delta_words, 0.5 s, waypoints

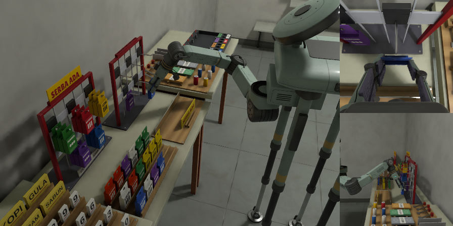R -87 829 1373, -47 87 17, 34 0 94, 51. Base. Camera 1729, 0 59 81, 100 0 0

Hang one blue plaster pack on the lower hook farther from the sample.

R left 18 down 7 away 6 tipaway 0 close 2 B500500500
